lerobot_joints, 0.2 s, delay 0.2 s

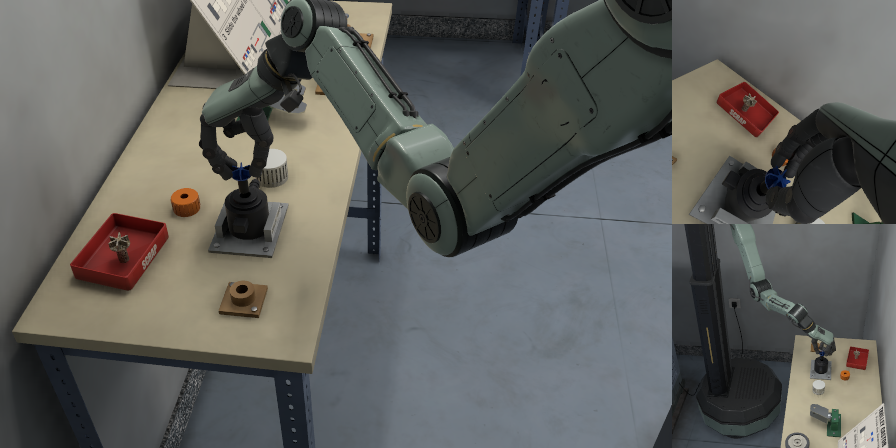R joints 54 26 82 28 -83 -48, 524 -434 968, 0 0 -100, 100 -7 0, 22, tips 19 33 149, 32 75 150, 9 75 150, -13 51 67. Torso joints 766. Camera 253 468 1657, 10 -74 -66, -99 -11 -3
{"j1.pos": 54.1, "j2.pos": 25.8, "j3.pos": 81.8, "j4.pos": 27.6, "j5.pos": -82.7, "j6.pos": -47.6, "grip.pos": 19, "thumb_x.pos": 19.2, "thumb_y.pos": 33.5, "thumb_z.pos": 148.7, "index_x.pos": 31.8, "index_y.pos": 74.9, "index_z.pos": 150.0, "middle_x.pos": 8.6, "middle_y.pos": 74.6, "middle_z.pos": 149.6, "ring_x.pos": -13.4, "ring_y.pos": 51.4, "ring_z.pos": 67.1, "t1.pos": 766.0}

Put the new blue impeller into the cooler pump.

{"j1.pos": 54.2, "j2.pos": 25.3, "j3.pos": 78.2, "j4.pos": 27.9, "j5.pos": -79.1, "j6.pos": -49.5, "grip.pos": 6, "thumb_x.pos": 22.0, "thumb_y.pos": 53.6, "thumb_z.pos": 143.5, "index_x.pos": 29.7, "index_y.pos": 63.9, "index_z.pos": 146.4, "middle_x.pos": 8.0, "middle_y.pos": 65.2, "middle_z.pos": 145.9, "ring_x.pos": -13.4, "ring_y.pos": 51.4, "ring_z.pos": 67.0, "t1.pos": 766.0}
